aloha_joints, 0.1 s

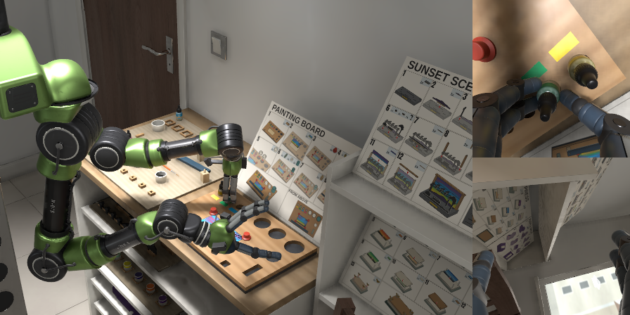R joints 46 -20 141 1 -58 -1, 397 -550 1040, 68 -69 24, -17 17 97, 126, tips 0 -75 146, 12 74 147, -12 74 147. L joints -43 46 58 -38 -99 -103, 590 -174 862, -5 -2 -100, 74 67 -5, 18, tips 0 17 145, 12 -19 147, -12 -18 146. Torso joints 531. Base. Camera -435 -1418 1952, 55 66 -51, 77 -64 1
[-0.751, 0.809, 1.010, -0.655, -1.726, -1.801, 0.15, 0.000, 0.017, 0.145, 0.012, -0.019, 0.147, -0.012, -0.018, 0.146, 0.811, -0.342, 2.467, 0.015, -1.006, -0.012, 1.00, 0.000, -0.075, 0.146, 0.012, 0.074, 0.147, -0.012, 0.074, 0.147, 0.531, 0.000, 0.000, 0.000]

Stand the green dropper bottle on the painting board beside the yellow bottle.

[-0.751, 0.810, 1.007, -0.653, -1.724, -1.800, 0.21, 0.000, 0.022, 0.145, 0.012, -0.023, 0.147, -0.012, -0.022, 0.146, 0.811, -0.341, 2.467, 0.015, -1.006, -0.012, 1.00, 0.000, -0.075, 0.146, 0.012, 0.074, 0.147, -0.012, 0.074, 0.147, 0.531, 0.000, 0.000, 0.000]
